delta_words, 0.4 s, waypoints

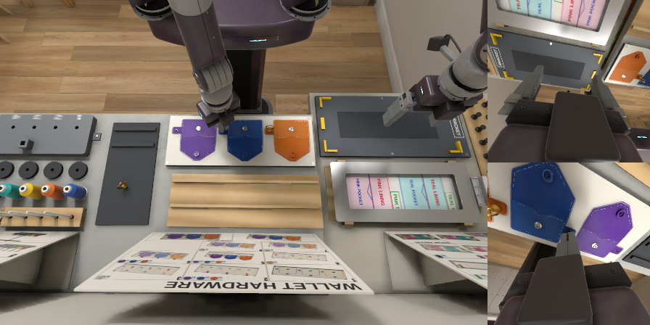R -63 631 322, -1 100 0, -84 0 -54, 3. L 373 504 272, 0 100 0, -100 0 1, 94. Base. Camera 682, 0 95 32, 100 0 0

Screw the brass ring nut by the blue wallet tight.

R right 1 down 3 near 1 cw 50 close 3 L down 1 near 1 B500500500
